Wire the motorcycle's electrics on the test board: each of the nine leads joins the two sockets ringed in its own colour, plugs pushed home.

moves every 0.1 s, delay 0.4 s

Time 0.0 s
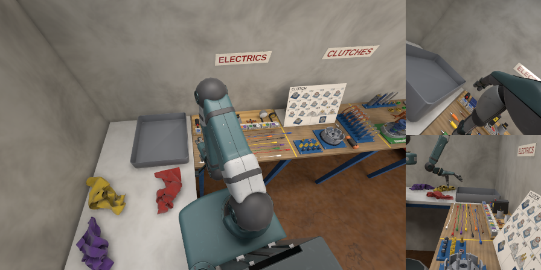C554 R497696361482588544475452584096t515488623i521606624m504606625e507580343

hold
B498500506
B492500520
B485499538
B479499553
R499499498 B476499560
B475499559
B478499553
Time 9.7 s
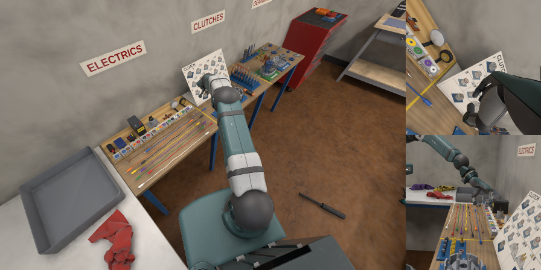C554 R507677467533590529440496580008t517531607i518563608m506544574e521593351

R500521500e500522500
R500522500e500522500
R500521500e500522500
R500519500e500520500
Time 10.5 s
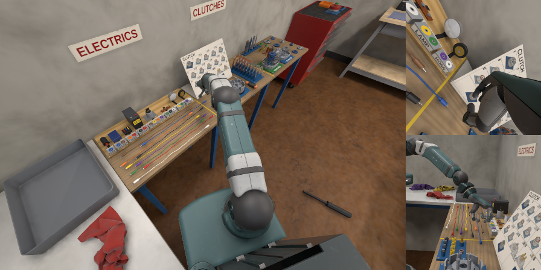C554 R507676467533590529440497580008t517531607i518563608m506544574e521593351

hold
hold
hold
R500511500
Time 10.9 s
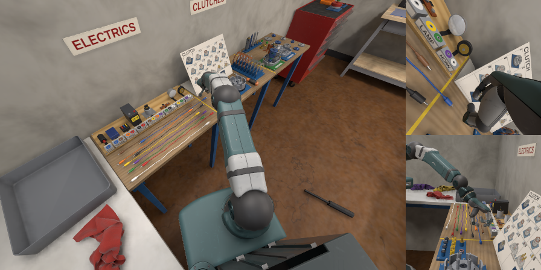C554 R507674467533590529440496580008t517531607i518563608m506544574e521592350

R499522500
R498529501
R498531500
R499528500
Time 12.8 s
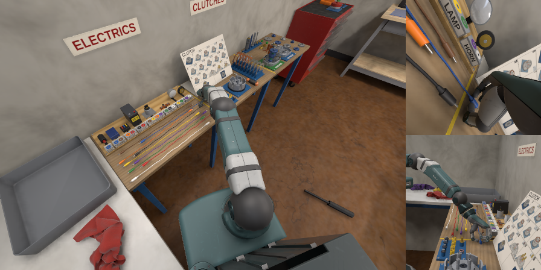C554 R506695467533590529440496580007t517531607i518563608m506544574e520607353

Rt502516490i504484489m500500497
Rt502514493i503487492m500500497
Rt501511495i502489495m500500497
Rt501508496i502491496m500500497
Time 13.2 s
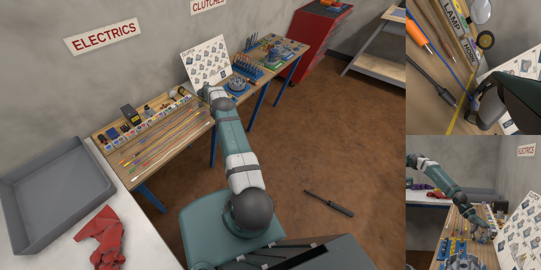C554 R506695467533590529440496580001t518535607i518558608m506543574e520607353

Rt500508496m500500497
Rm500500497
hold
Rm500500497
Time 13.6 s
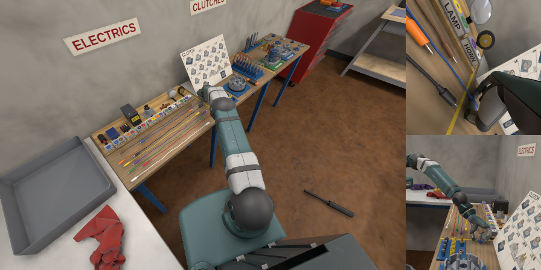C554 R506695467533590529440496580001t518535606i518557607m506544571e520607353

R500493499
R500481499m500500497
R499465498501502502500
R497452496501505506500
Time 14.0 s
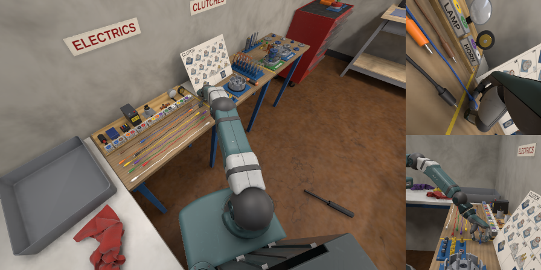C554 R506695467533590529440496580000t518535606i519557608m506544567e520607353

R491446490502507510500m500501499
R482447481502508512500
R472457470502508514500
R463472461502507516500t501510494i501489493
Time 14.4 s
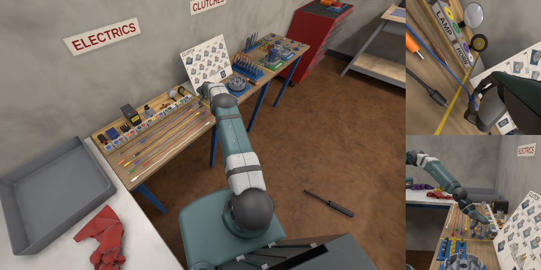C554 R506687467532590529441495580000t518535606i519557608m506544564e520600352

R457487455502507518500t501512493i502487492
R454496453501506520500t501515492i503486491
R453500452500506521500t502517490i504484489
R453501452500505522500t502518489i504482488
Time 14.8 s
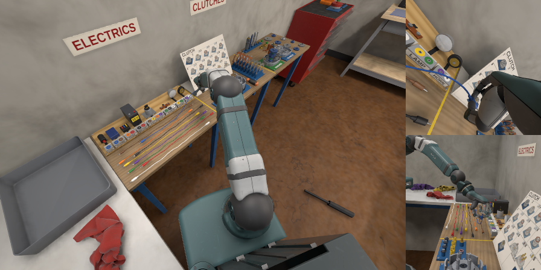C554 R498665459519594530452482586001t518535606i519557608m506545563e519577344

R453501452499505523500t502519488i504482487
R452502452498504524500t502521487i505480486
R452502452497503525500
R452502452496502525500
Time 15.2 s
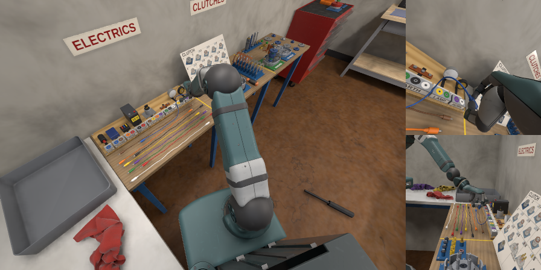C554 R478662439494595532468468589001t518535606i518557608m506545563e513563334

R451502452495501525500
R452501452494500525500
R452501451492499525500
R451501451492498524500
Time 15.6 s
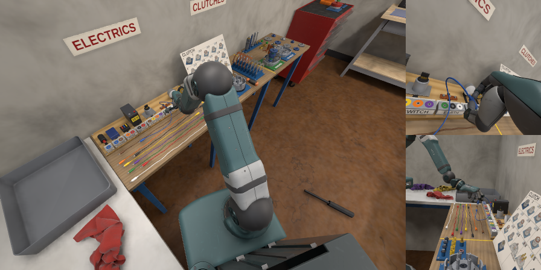C554 R456662419464587532487461591001t518535606i518557608m506545563e505559327

R451501452491496523500
R451502452490495522500
R450503452490494520500
R449504455490493518500
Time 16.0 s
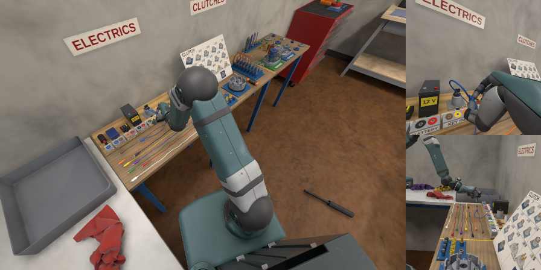C554 R435662398434570526501467594001t519535607i518557608m506545563e496559323

R447507464491493516500
R446513477492494513500
R450516489493495510500
R457517498495497507500
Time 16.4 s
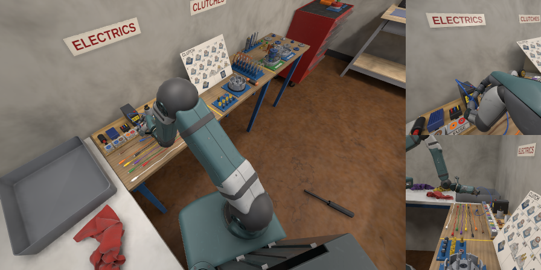C554 R413662378413548512503481598001t519535607i518557608m506545563e484564318

R467515504497498504500
R476512507499499501500
R485508506
R494503504
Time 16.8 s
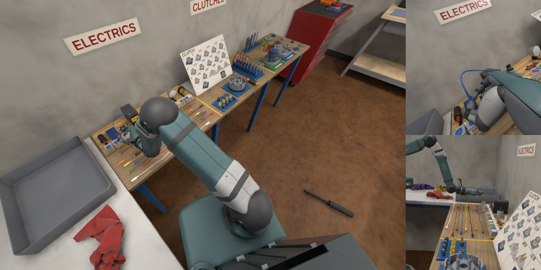C554 R390666367405530500498493600001t519535607i518557608m506545563e472576315

Rt501519488i504482487
R501500501t500515491i503485490m500501499
Rt500511494i503488493m500501498
Rt500510495i502490494m500501499
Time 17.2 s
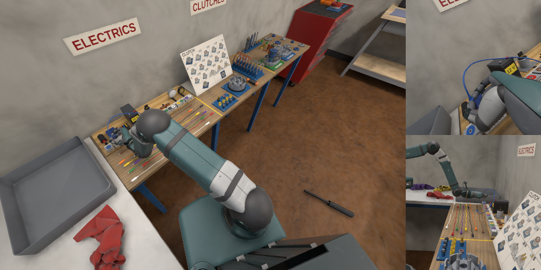C554 R378671368404526497495496600001t519535607i518557608m506545563e467585316

hold
Rm500500501
hold
hold
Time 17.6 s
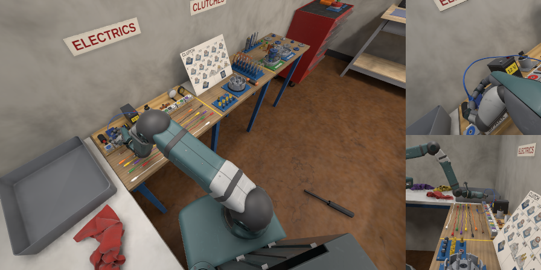C554 R378671369404526497495496600001t518535607i519557608m506545562e467586316

hold
hold
hold
hold
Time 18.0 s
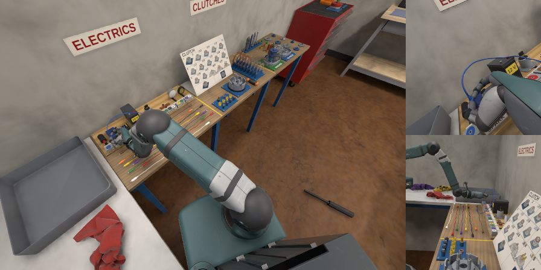C554 R378671369404526497495496600001t517535606i520557609m506546562e467586316

hold
hold
hold
hold
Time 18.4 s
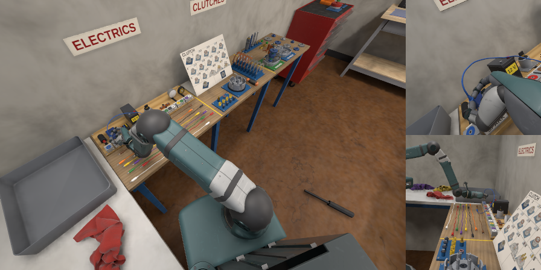C554 R378671369404526497495496600001t517535606i520557609m506546562e467586316

hold
R501506500497500498500
R501512500493501497500
R501513500493501497500
R500511500495501497500
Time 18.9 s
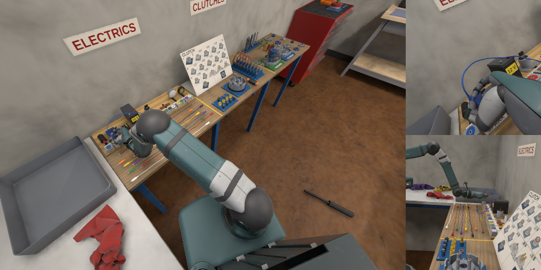C554 R378671369404526497495496600001t517535606i520557609m506546562e467586316

R500506501497500498500
hold
hold
hold
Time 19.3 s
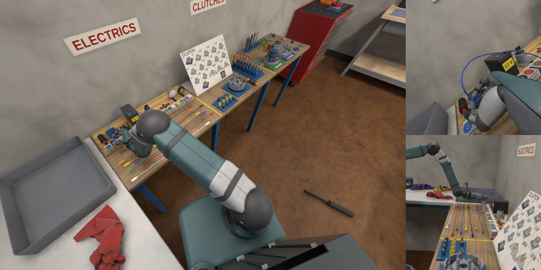C554 R378675369404529496496503600001t517535606i520557609m506546562e467586316

Rt502509496i501489493
hold
hold
hold
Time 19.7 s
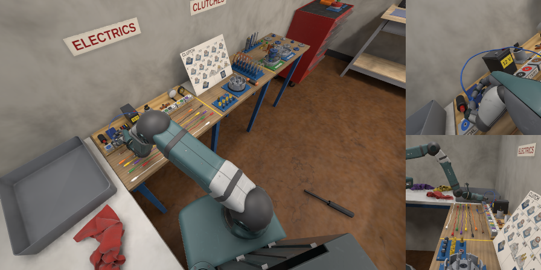C554 R378677369405531495497506600001t517535606i520557609m506546562e467587316

hold
hold
hold
hold
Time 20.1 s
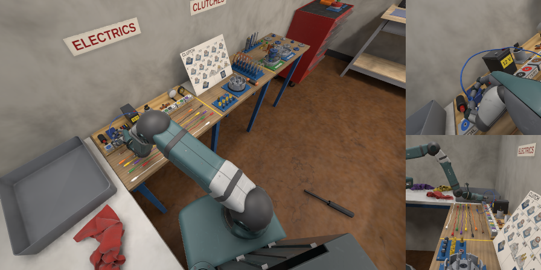C554 R378677369405531495497506600000t518536606i523556608m506546562e467587316

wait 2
R501500500493501493500
R501501500488501488500t503509496i498489492
R501503500491501491500t503510495
R500506500497500496500t503512494i499487490
R500506501t501510495i502491494
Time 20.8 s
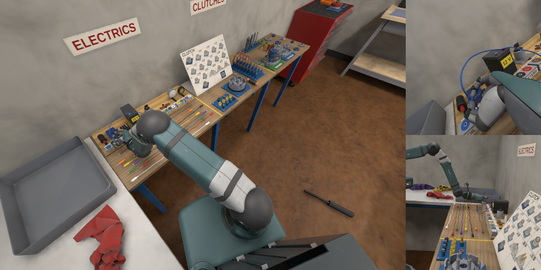C554 R378677369405532495497507600000t518536606i523556608m506546562e467586316

R500503500
R501502500
R500503500
R500503500
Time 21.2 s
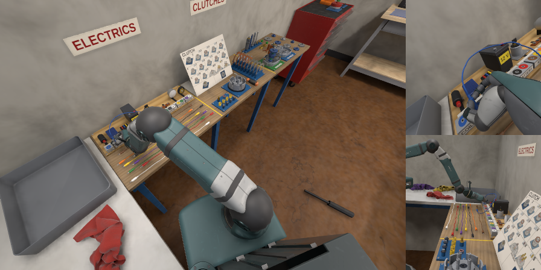C554 R378679369409541492499518598001t521535607i519556608m506546562e468582315

R500503500
hold
hold
hold
